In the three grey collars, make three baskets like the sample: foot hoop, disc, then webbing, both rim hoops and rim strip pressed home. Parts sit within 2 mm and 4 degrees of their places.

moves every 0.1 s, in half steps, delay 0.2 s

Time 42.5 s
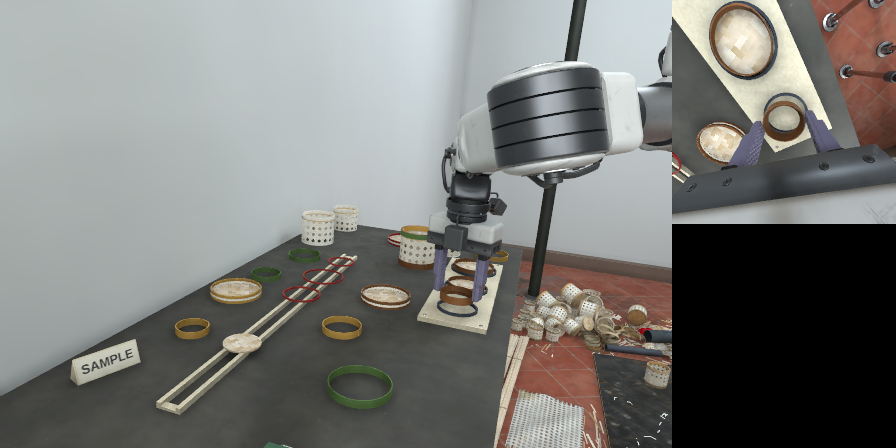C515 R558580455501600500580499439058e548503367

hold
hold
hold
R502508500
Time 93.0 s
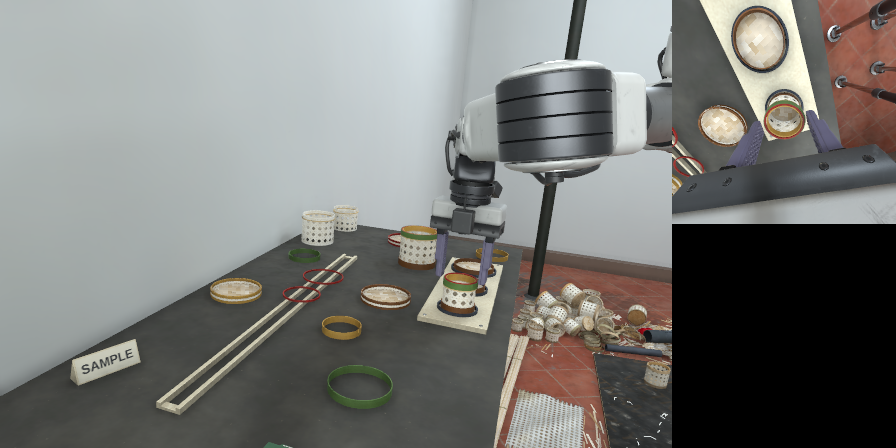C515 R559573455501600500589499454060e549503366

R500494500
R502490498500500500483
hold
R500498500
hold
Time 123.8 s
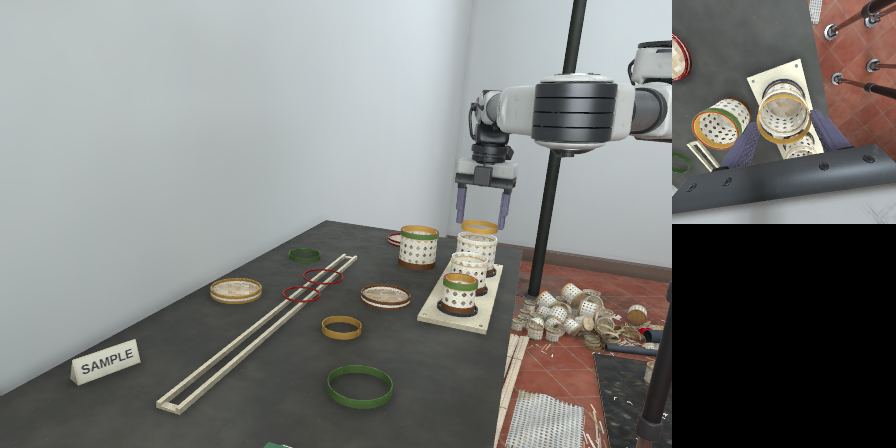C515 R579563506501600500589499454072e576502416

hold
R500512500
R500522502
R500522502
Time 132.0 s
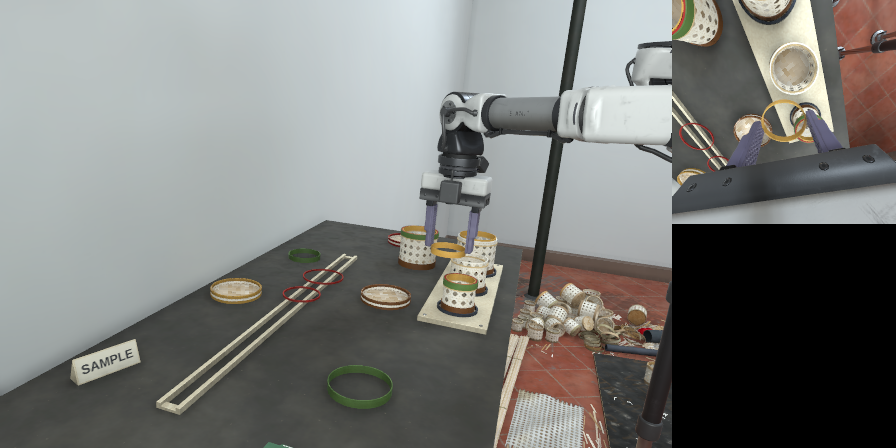C515 R560564473500600500589500454060e604500394

R528510522
R513508511
R502504504
hold
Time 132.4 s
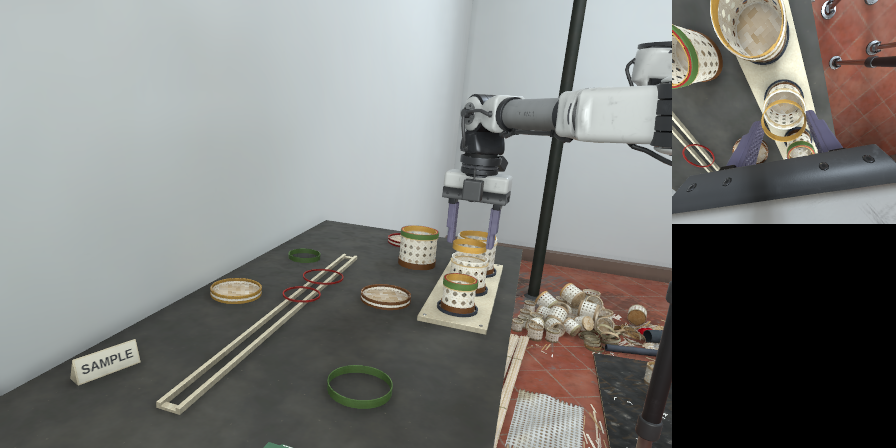C515 R569566479501600500589499454060e602501396

hold
hold
R500512500
R500522500
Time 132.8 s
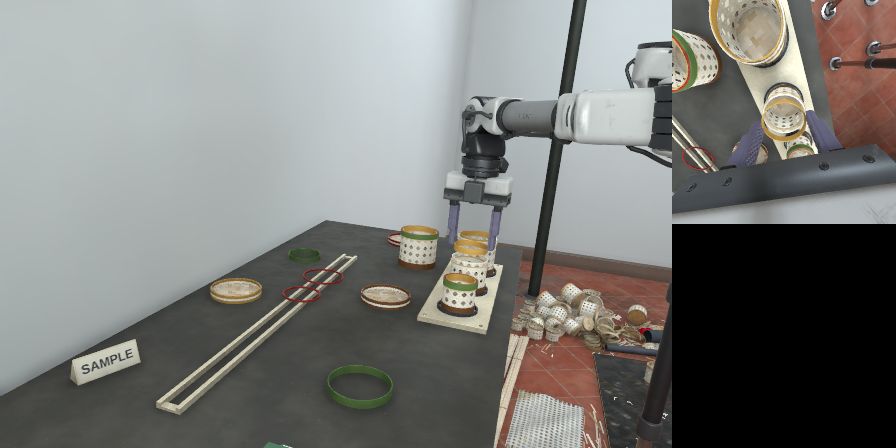C515 R569566479501600500589499454060e602501396

R500522502
R500516500
R502514500
R500514500
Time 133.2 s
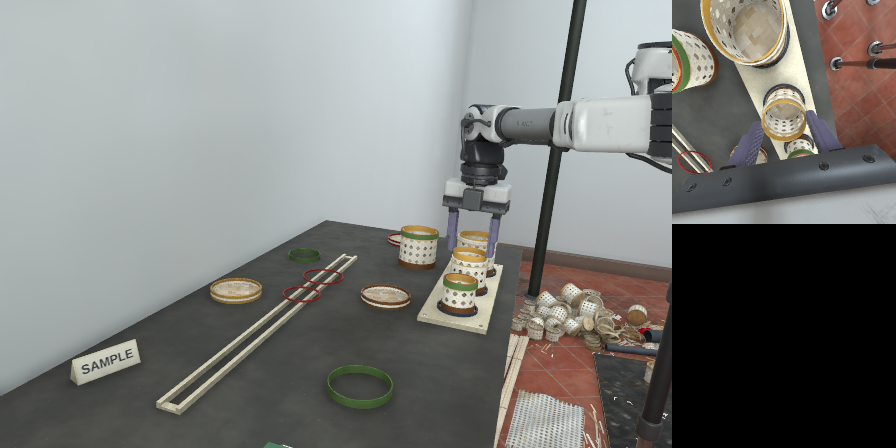C515 R569570479501600500589499454060e601503396

R500514500
R500518500
hold
R500518500
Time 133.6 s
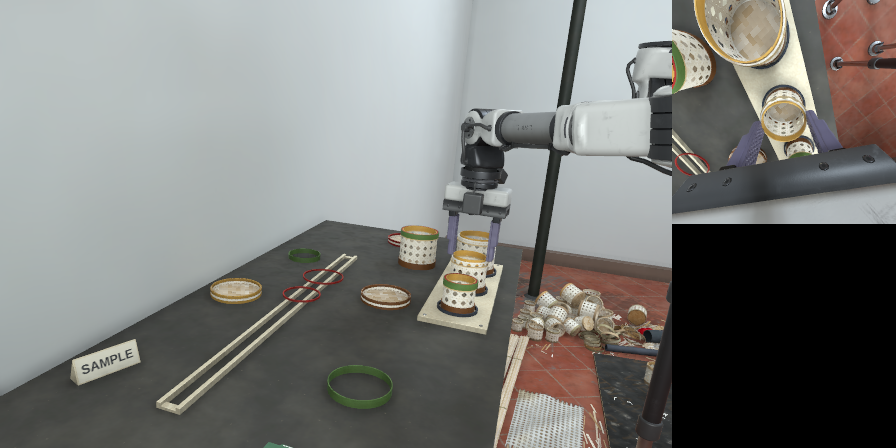C515 R569571479500600500589500454060e601503396

hold
hold
R500510500
R500502500500500500510
R500502500500500500509
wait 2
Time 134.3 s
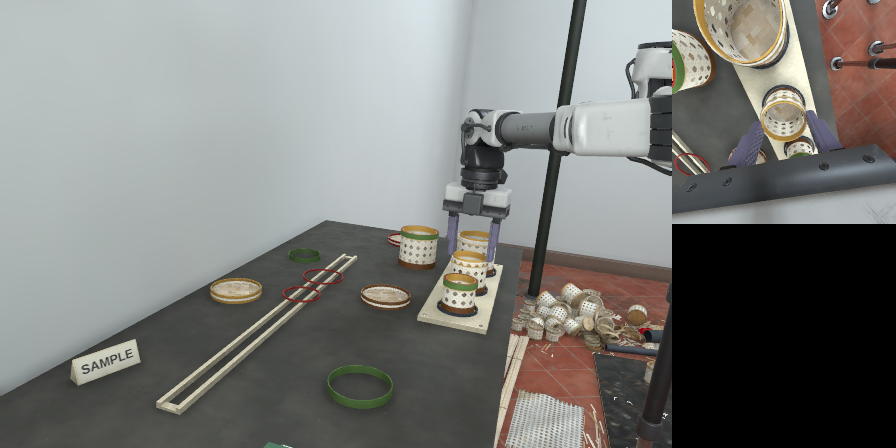C515 R569571479501600500589499454060e601503396

R500502500
hold
hold
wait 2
R500484496
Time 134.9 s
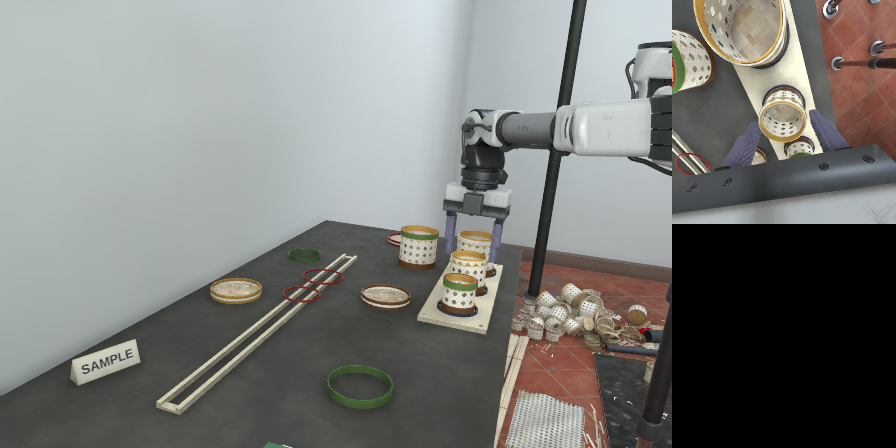C515 R569571479500600500589500454069e602503396

R495468490
R479472464
R460486435500500500524e546494478
R449498416e552500478
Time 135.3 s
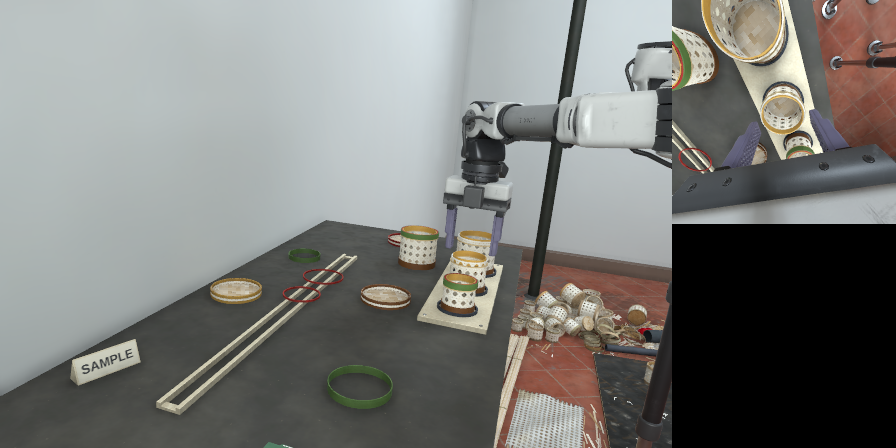C515 R567567476500600500589500454069e604500394

R444504410e547500482
R444510408e539500485
R444512408e529500490
R444514408e521502490
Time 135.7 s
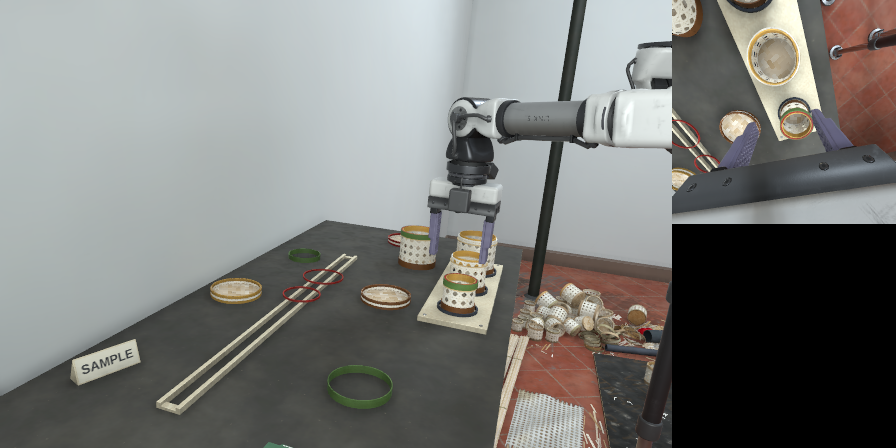C515 R555567458500600500589500454089e615500390

R444514408e514508497
R444516410
R444518410
R444518410
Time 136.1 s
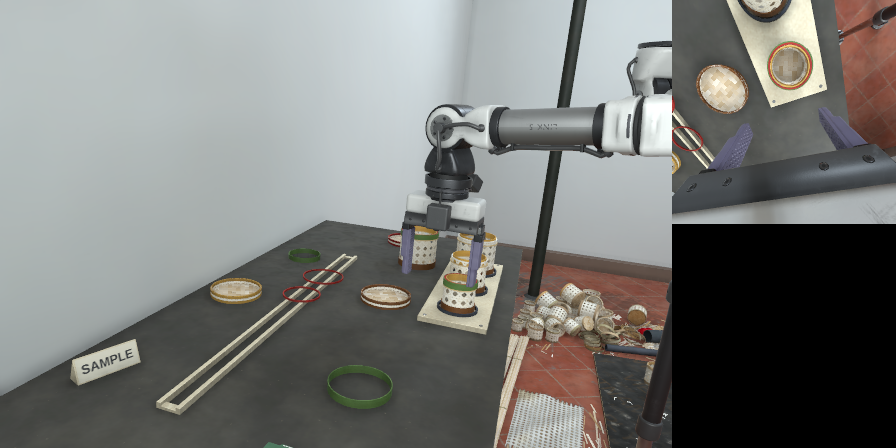C515 R543570439500600500589500454093e618502389

R444518410
R444520410
R444520410
R444522412
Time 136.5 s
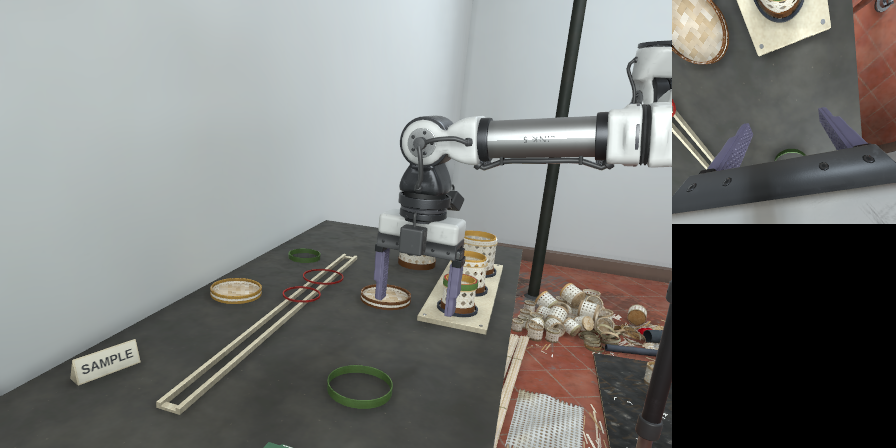C515 R531574419500600500589500454093e616503390

R445522414e463524515
R449522422e465520515
R456522431e461518517
R468518451e471514514
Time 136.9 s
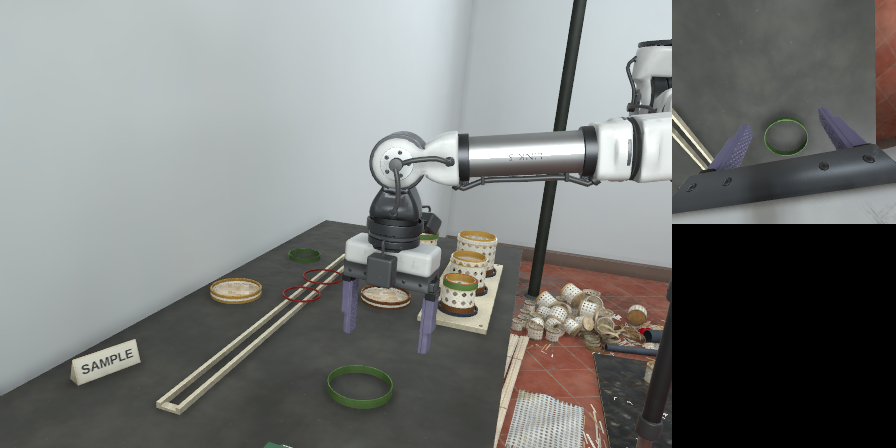C515 R519578401499600500589501454093e609507393

R479514470e479506510
R491510487
R496502496
R498498500500500500500
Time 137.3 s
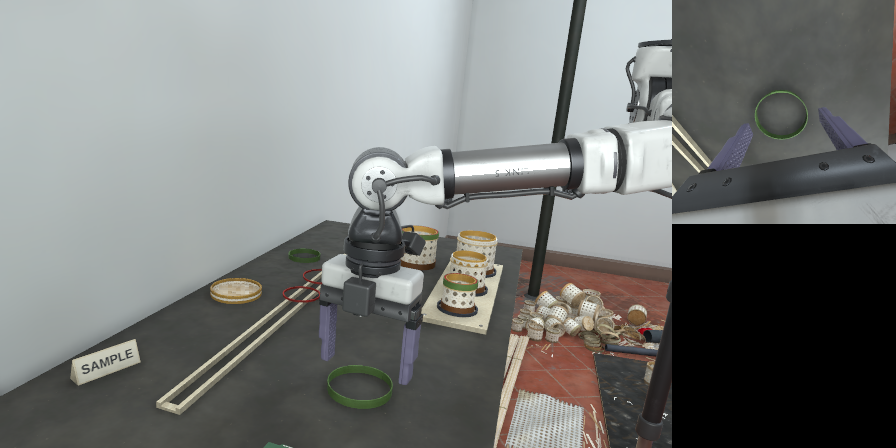C515 R514581393499600499589501454093e604509395

hold
hold
R498514504
R496528504
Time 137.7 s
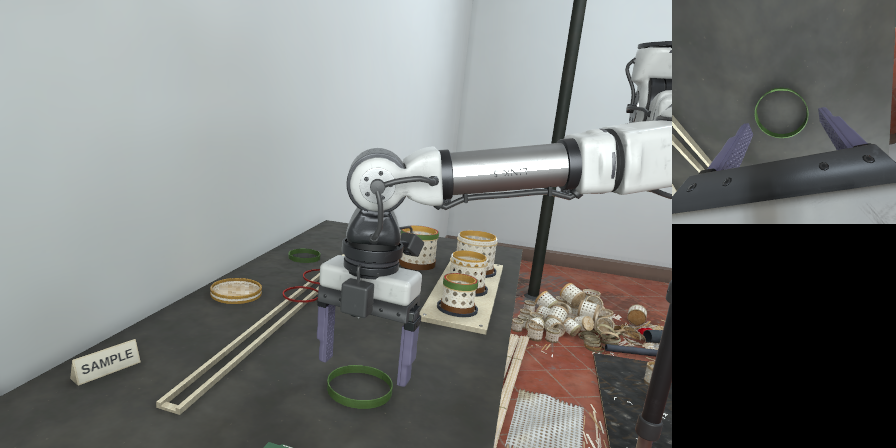C515 R514581393499600499589501454093e604509395

R496530504
R498524502
hold
R500504500
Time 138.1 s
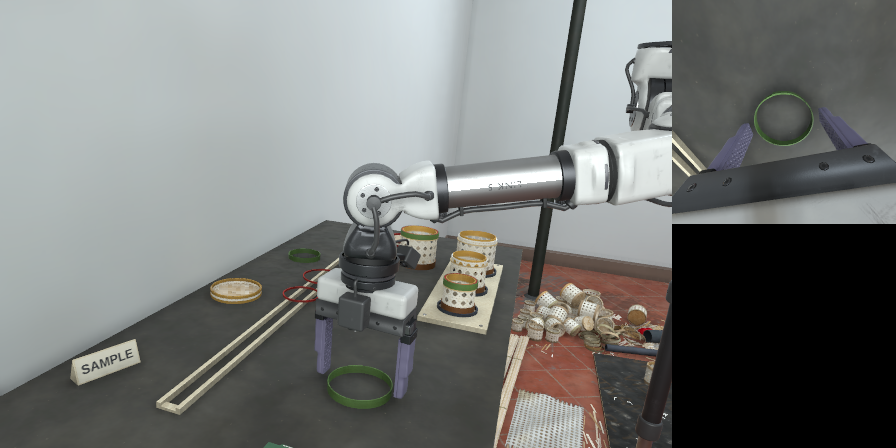C515 R513586393499600499589501454093e603511396

hold
R500500500500500500482
hold
hold
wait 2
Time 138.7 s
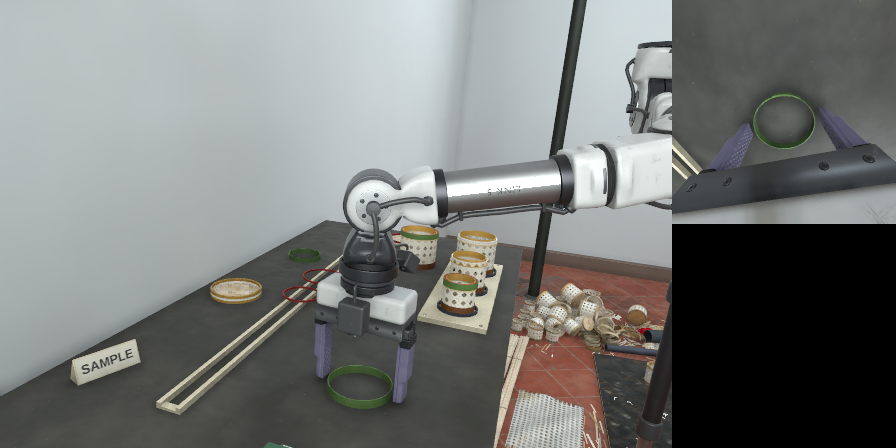C515 R513587393499600499589501454090e603512396

hold
hold
R500500500500500500490
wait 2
R505484508
R512466519
R523454540
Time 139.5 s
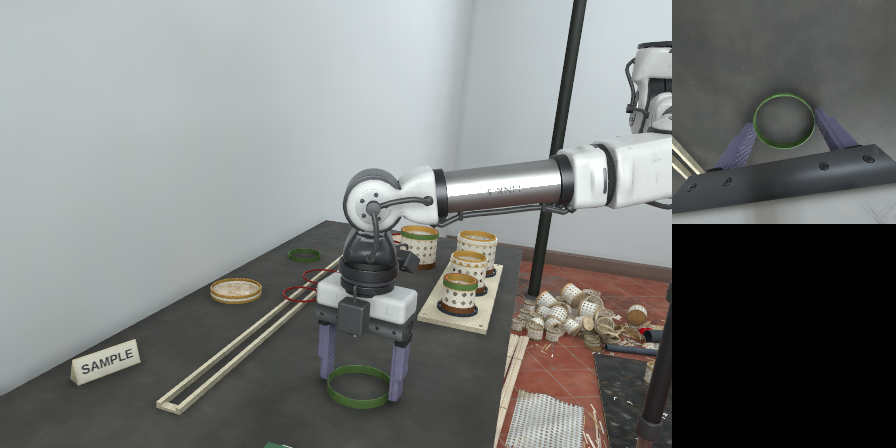C515 R513586394499600499589501454082e603511396

R535454561
R545456579500500500500
R550462588
R552468594
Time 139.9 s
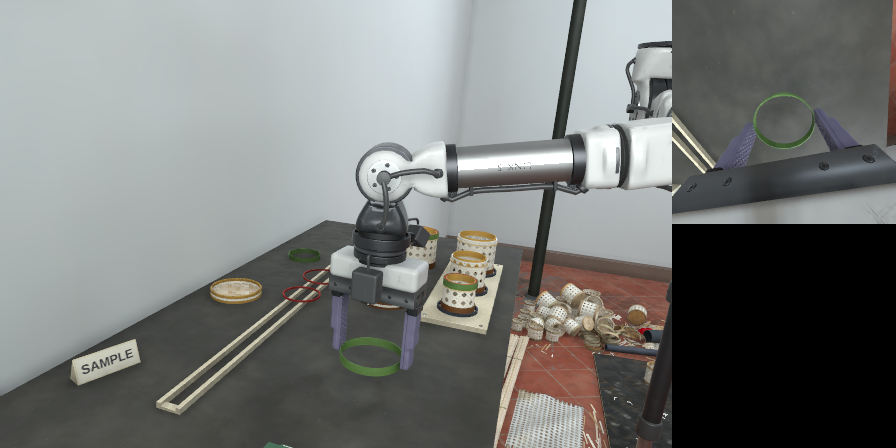C515 R519577404499600499589501454082e610505392

R554474596e521492492
R556476596
R554478596
R554482596
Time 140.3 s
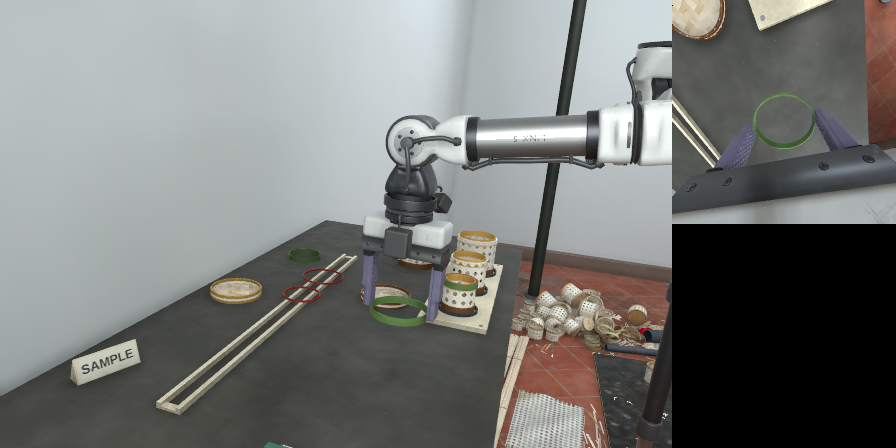C515 R531571424499600499589501454082e615502390

R554484596
R554484596
R554486596
R554486598500500500500
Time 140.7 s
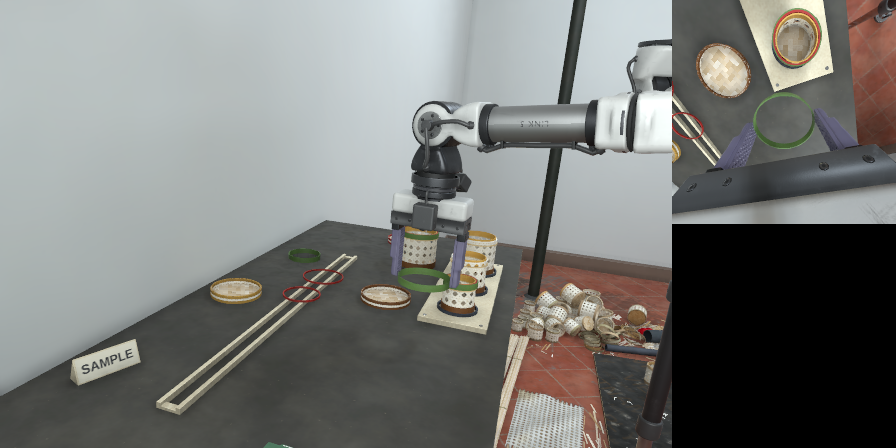C515 R543567444499600500589500454082e615499390

R554488598
R556490598e456502520
R556490598e448506524
R554490598e438504531
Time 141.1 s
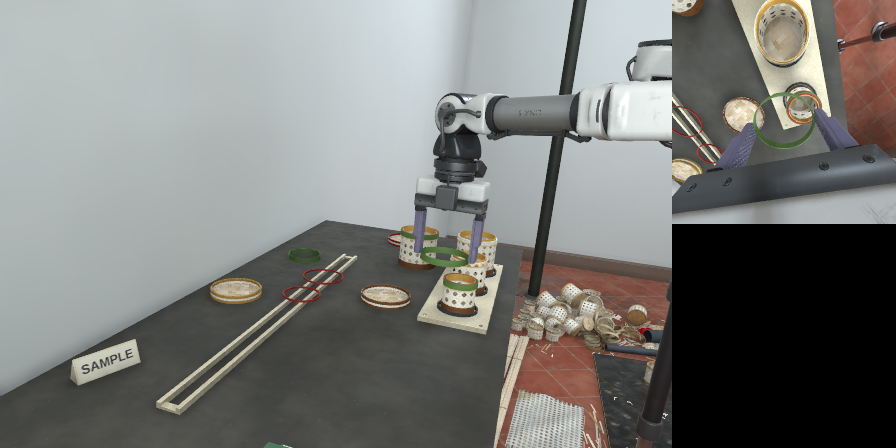C515 R555565464499600499589500454082e607498393

R554492596
R556494598
R554494598
R550498590502500498500
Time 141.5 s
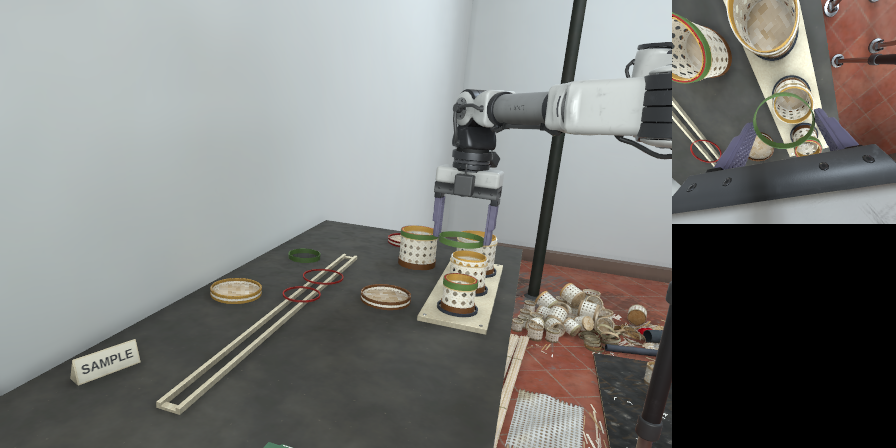C515 R567563485500600499589500454082e593498401

R545500579
R535502559e448512549
R523504538
R510504519
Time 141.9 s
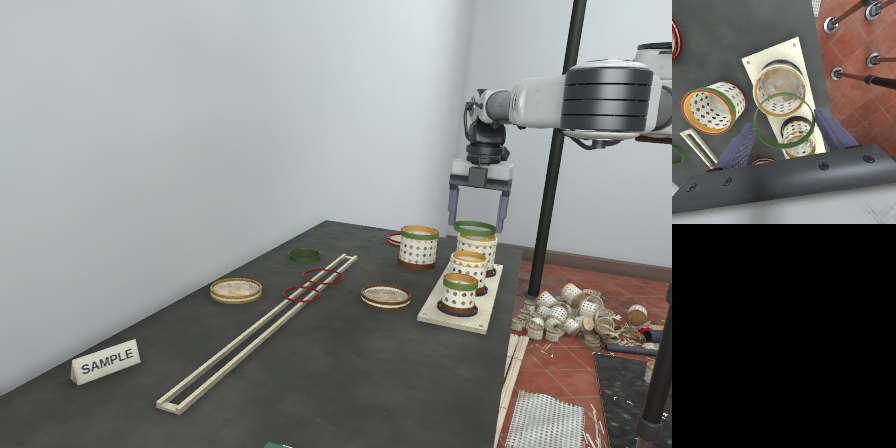C515 R577562503501600499589499454082e578499414

hold
R500500500
hold
hold
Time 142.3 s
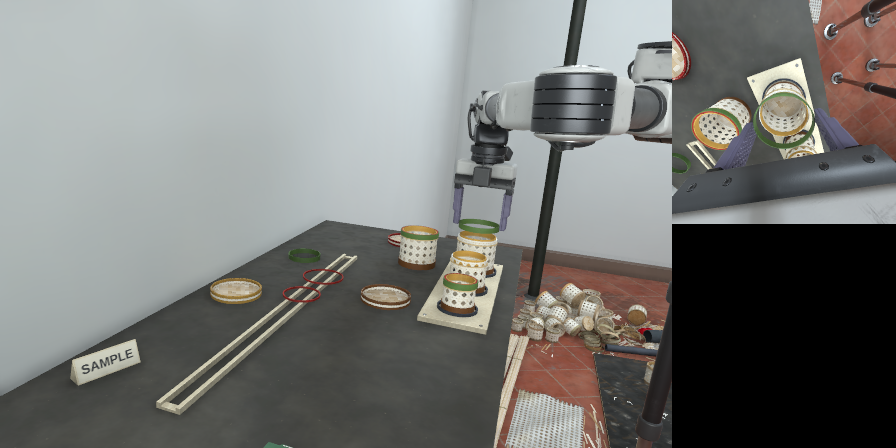C515 R579563506501600500589499454082e576500416

hold
R500514500
R500528500
R500528502
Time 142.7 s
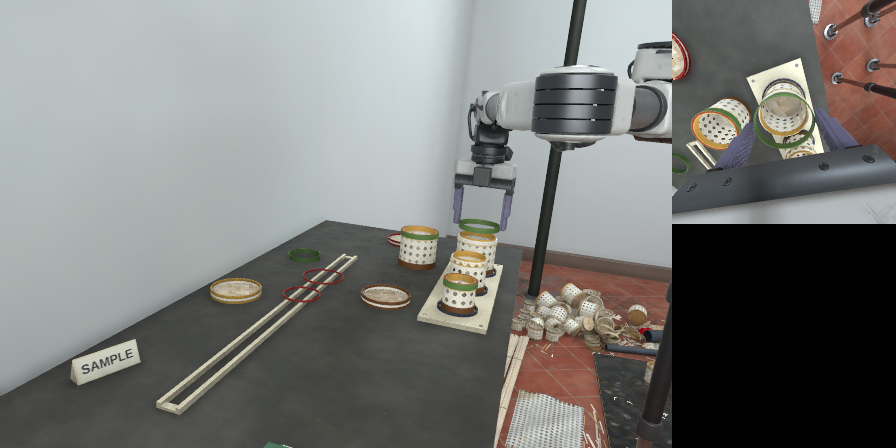C515 R579564506501600500589499454082e576500416

R498518502
R500514500
R500514500
R500516500
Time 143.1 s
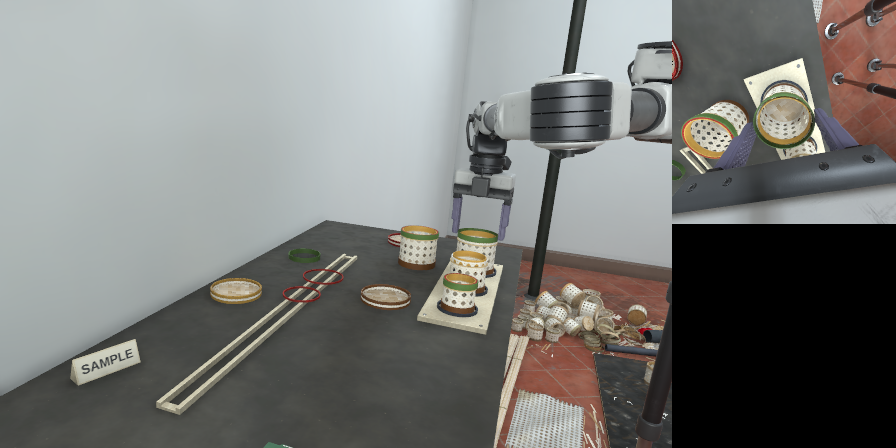C515 R579569506501600500589499454082e575502417

R500516500
R500518500
hold
hold
hold
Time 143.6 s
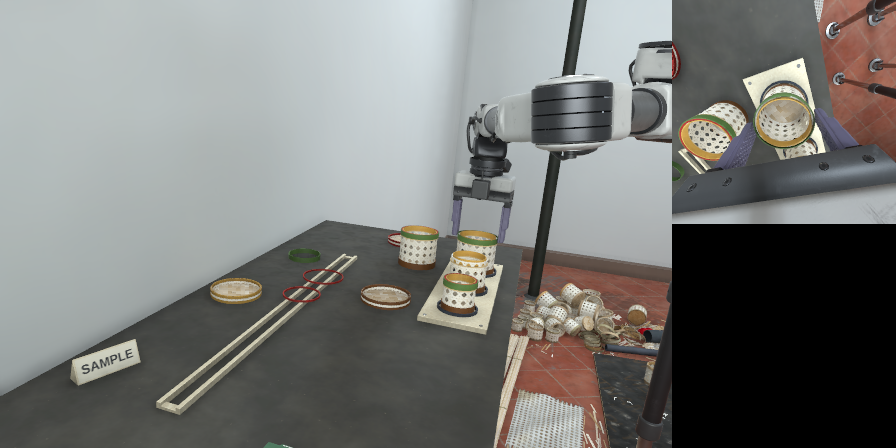C515 R579569506500600500589500454082e575503417

R500510500
R500504500500500500510
R500502500500500500509
hold
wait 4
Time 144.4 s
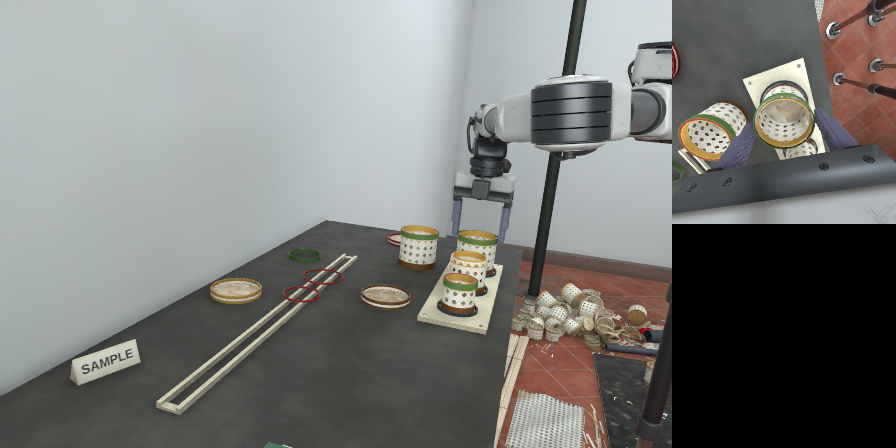C515 R579569506500600500589500455082e575503417

hold
hold
hold
R498482500
R490466501
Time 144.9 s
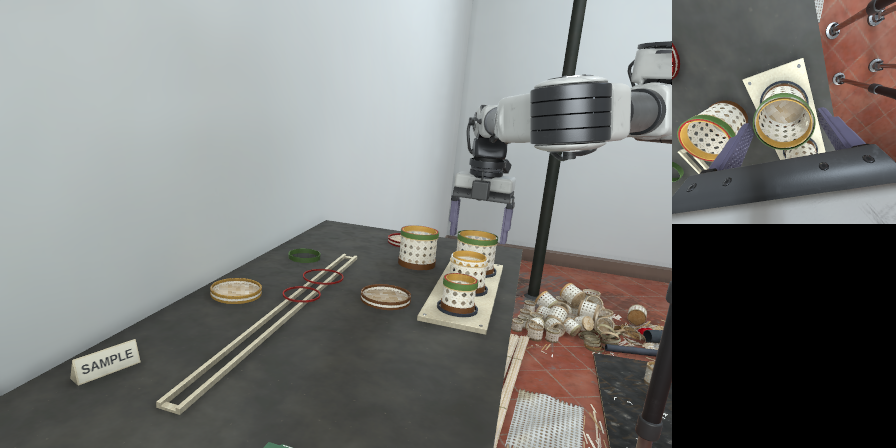C515 R579570506500600500589499454091e575503417

R460464505
R429474510500500500490e491496509
R405488514e485502517
R395500515
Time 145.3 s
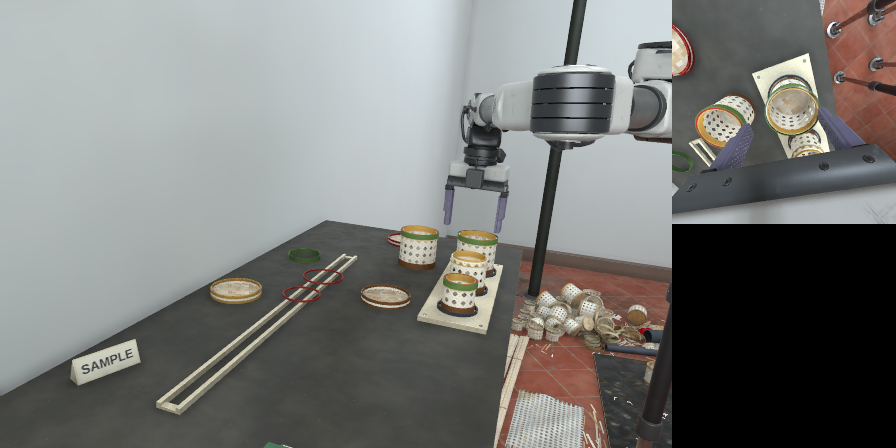C515 R571563508500600500589500455091e575500417

R391506515
R391510515
R391514515
R391518517
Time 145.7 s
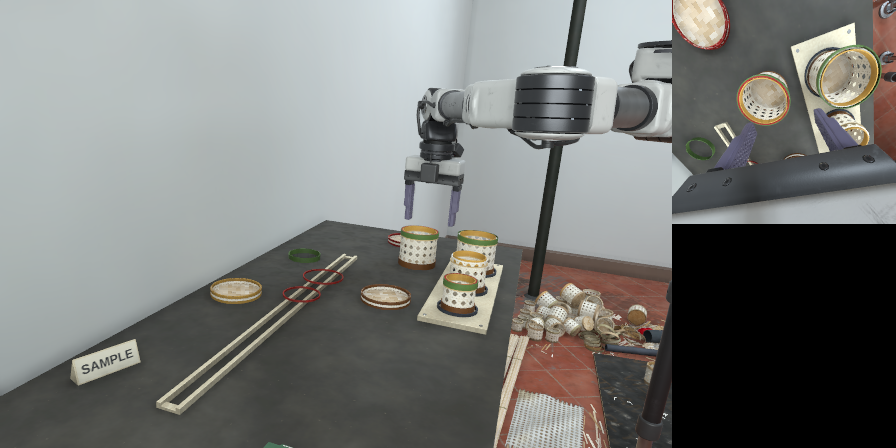C515 R548563511500600500589500454081e570500423

R393520517
R393522517
R393526515e474522550
R393528515
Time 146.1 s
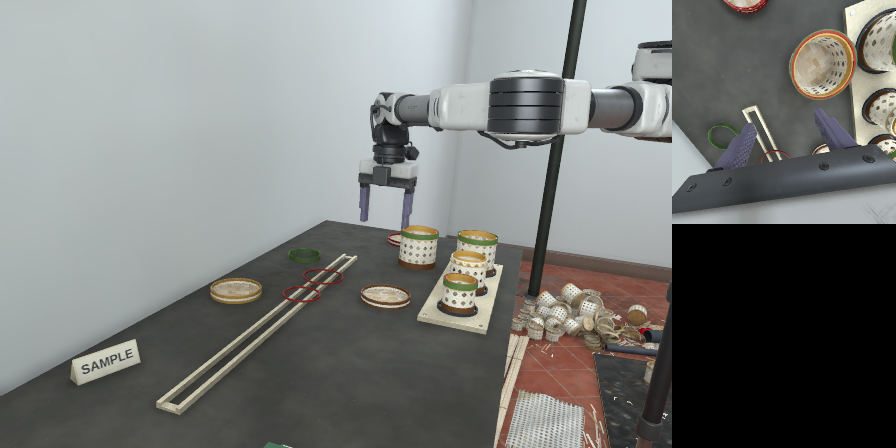C515 R528566514500600500589500454081e566501430

R395532515
R399534517
R409538514
R423540513
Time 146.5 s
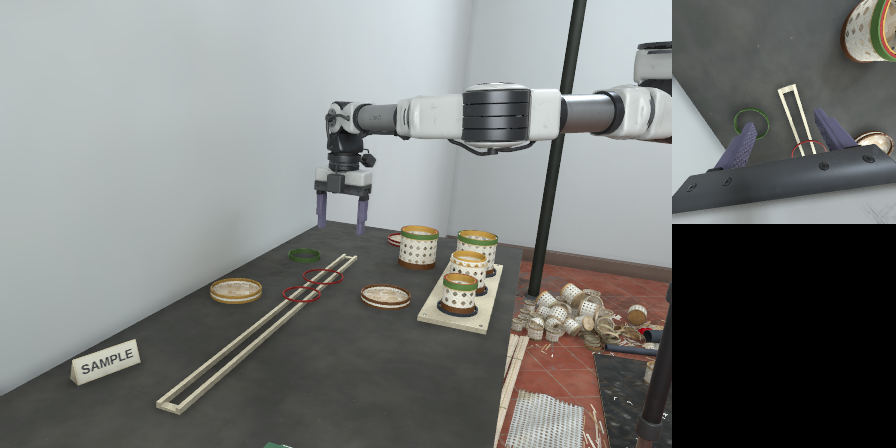C515 R503573518499600500589501454081e558506447

R447538509
R470530505
R488518503
R496508500500500500500
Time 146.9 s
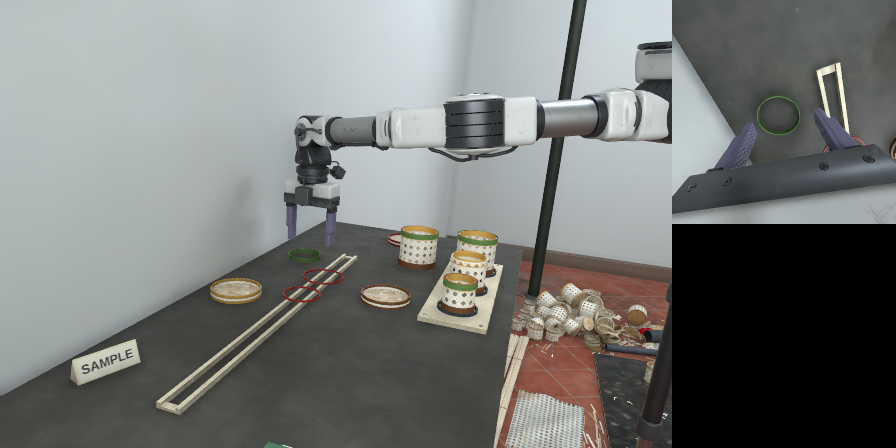C515 R490580520498600500589502454081e556510457

hold
hold
hold
R498514500
R494526501
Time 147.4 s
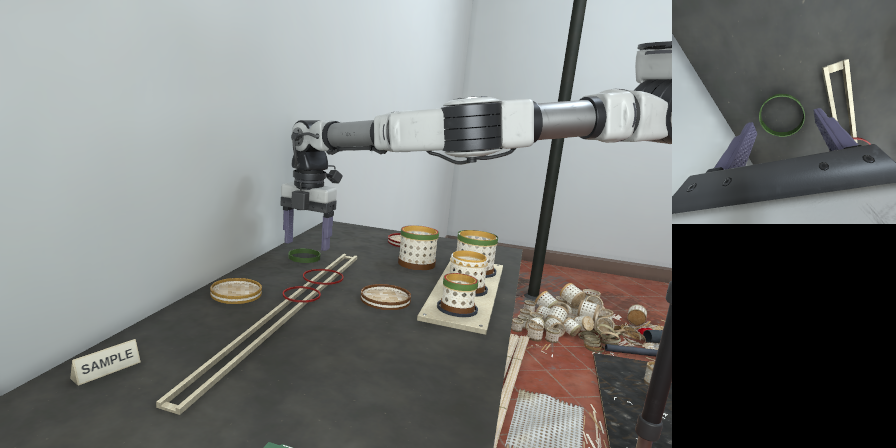C515 R490581520498600500589502454081e556510458

R496530502
R498522500
R500512500
hold
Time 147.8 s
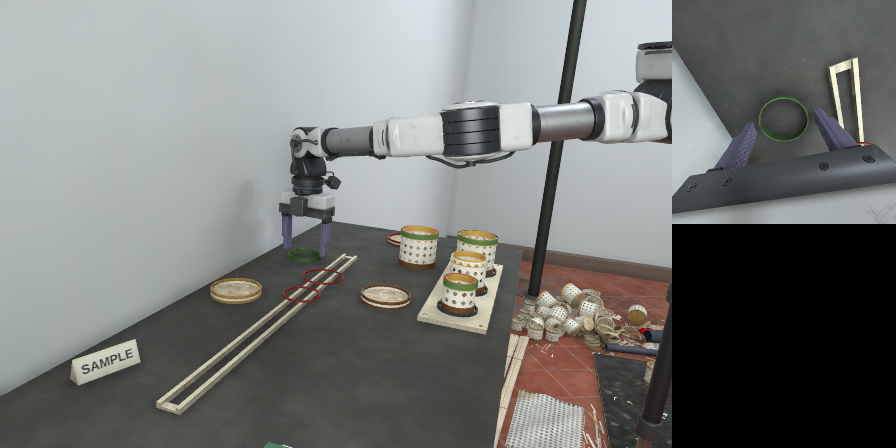C515 R489585520498600500589502454081e556512459

hold
R500500500500500500482
hold
hold
hold
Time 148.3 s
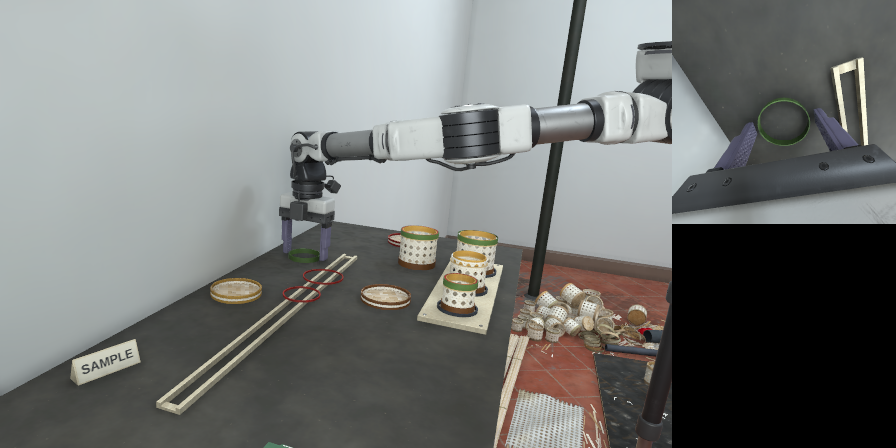C515 R489586520498600500589502454081e556513460

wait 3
R500500500500500500490
hold
hold
R508484495
R517468491
R537458481
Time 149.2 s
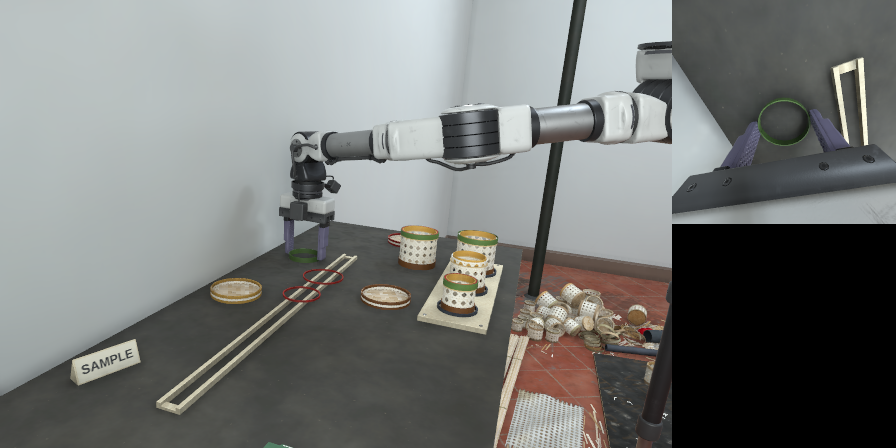C515 R489586520498600500589502454070e556513459

R558456471
R575458462
R586462455
R590468452e537486415
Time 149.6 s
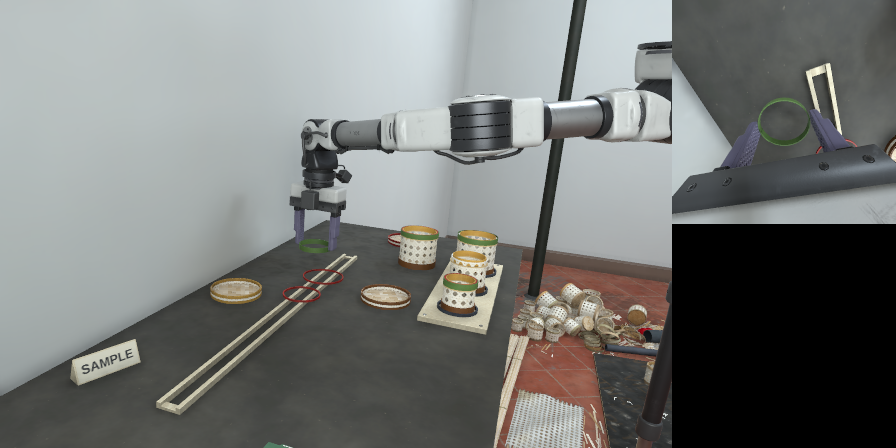C515 R497579516498600500589502454070e558509449

R592472454
R592476454
R592480452
R594482452
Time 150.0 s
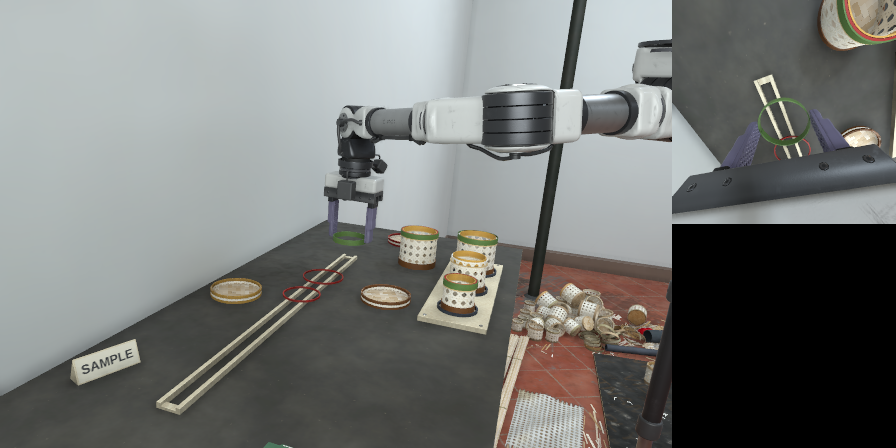C515 R518571505499600500589501454070e568504427

R594482452
R594484452
R594486452e563494436
R594488452
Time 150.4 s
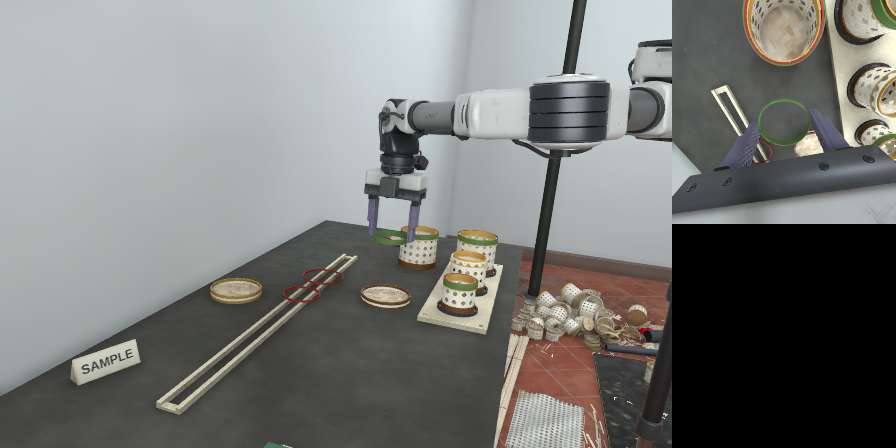C515 R538568495499600500589501454070e579501412

R592490452
R585492455
R575496462
R554500473
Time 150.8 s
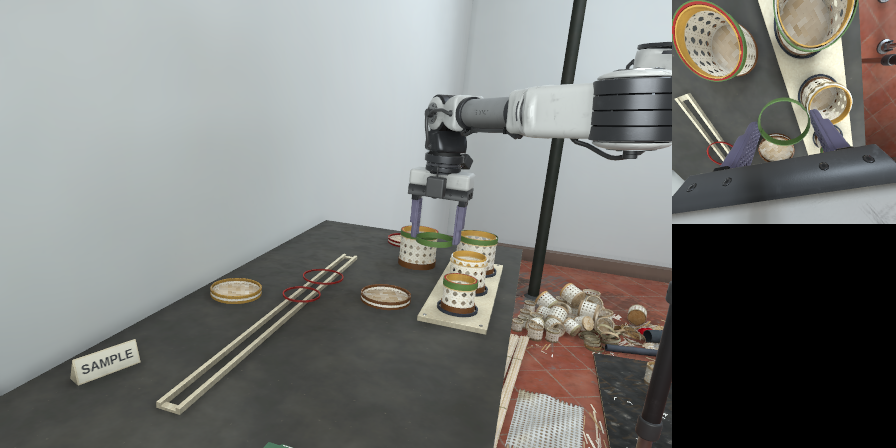C515 R558566485500600500589500454070e594499400

R535504483
R517504491
R506502498
hold
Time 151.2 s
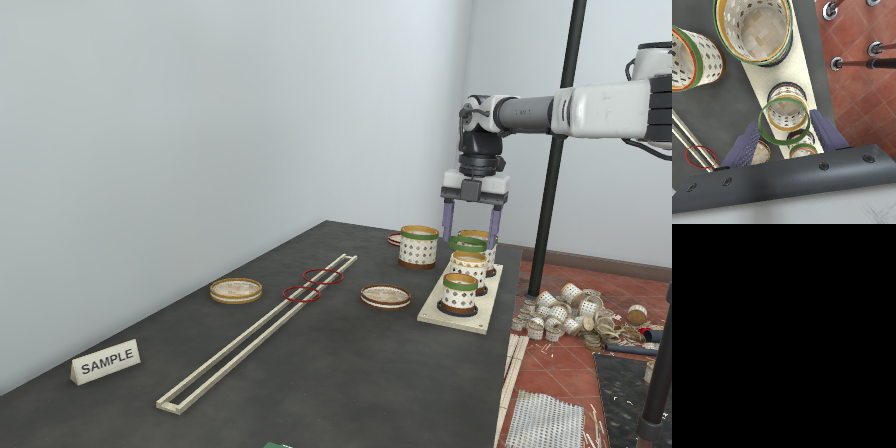C515 R568566480501600500589499454070e602499396

hold
hold
R500514502
R498528502
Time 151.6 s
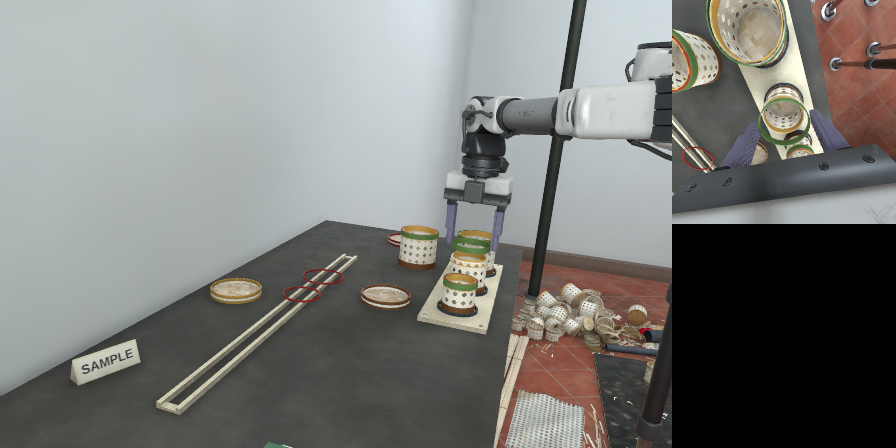C515 R569566479501600500589499454070e602499396

R498528502
R500520500
R502514500
R500514500
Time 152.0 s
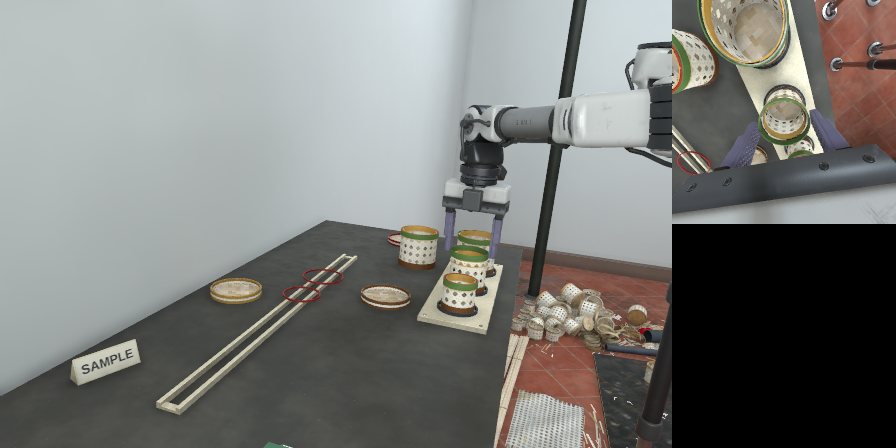C515 R569570480501600500589499454070e601501396

R500514502e498514502
R500520502500502500500e500520500
Re500514500
R500518500
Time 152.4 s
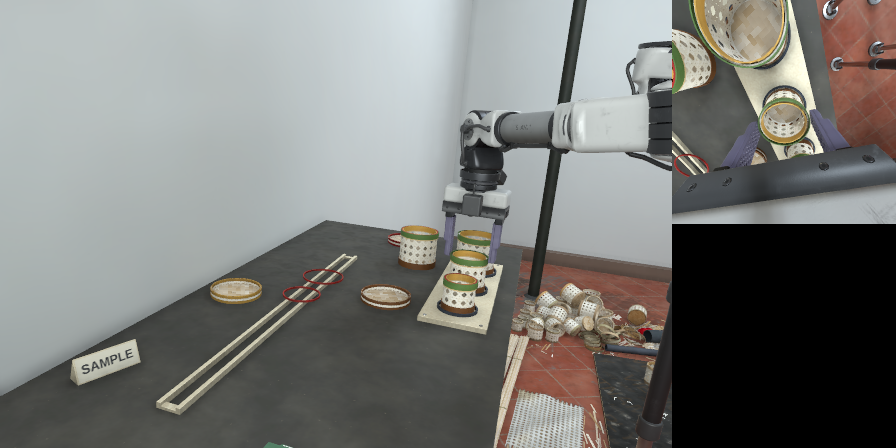C515 R569572480501600500589499454070e601503396

hold
hold
R500510500
R500504500500500500510
R500502500500500500509
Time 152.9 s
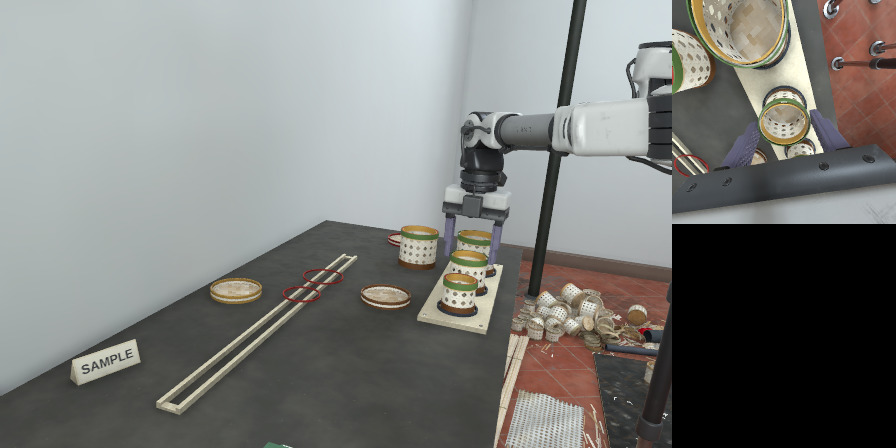C515 R569572480500600500589500454070e601503396

hold
hold
hold
hold
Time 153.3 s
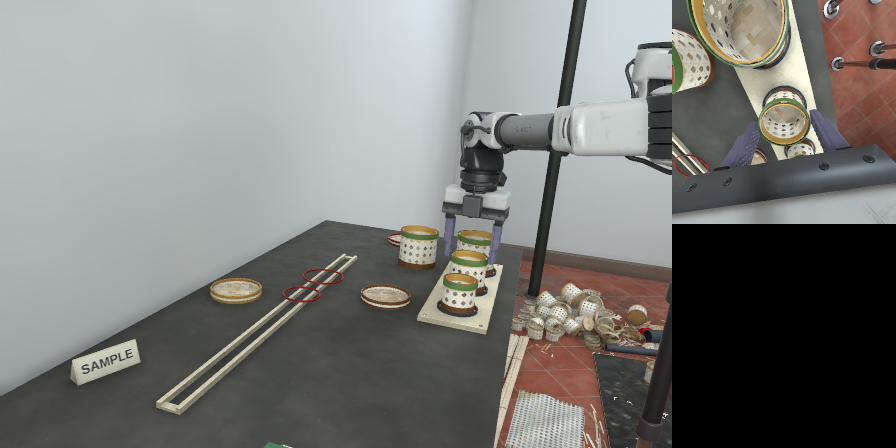C515 R569572480500600500589500454074e601503396

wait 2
R498482500
R492466501
R462468503
R426480506500500500510
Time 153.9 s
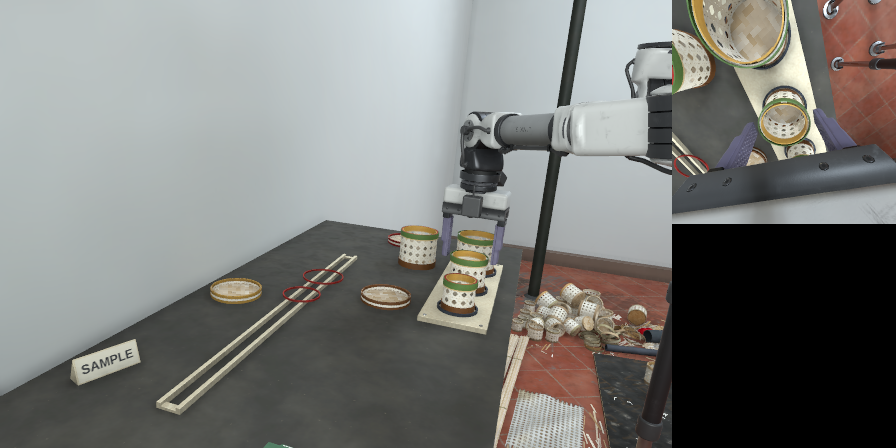C515 R568570480500600500589500454079e601501396

R400496508
R394508509
R392518509
R392522509
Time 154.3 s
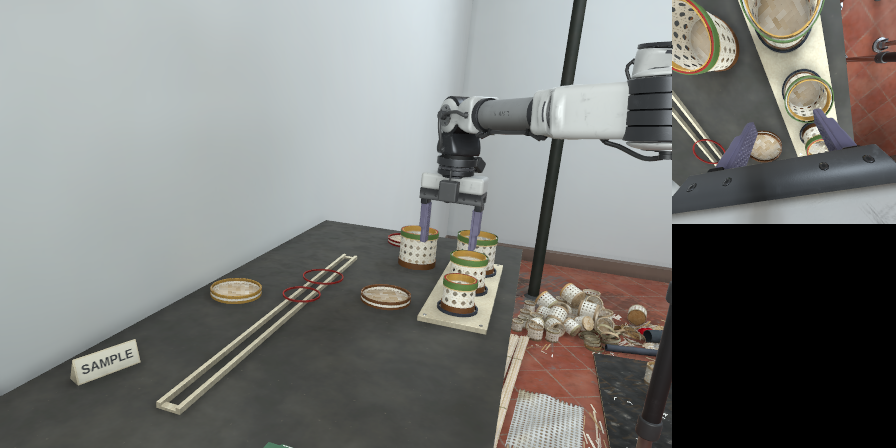C515 R552567481500600500589500454079e591500402

R392526509e450528544
R392530509e450530548
R392532509
R396534509
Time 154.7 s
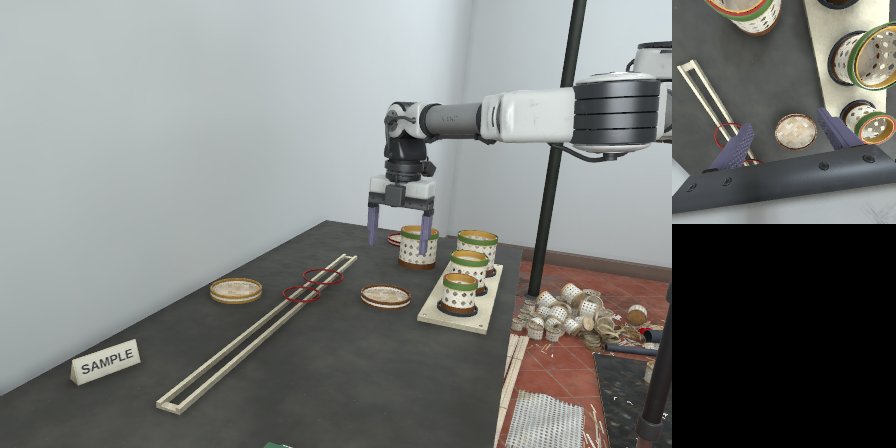C515 R529571483500600500589500454089e580504412

R406534508
R418532507
R440528505
R462522503
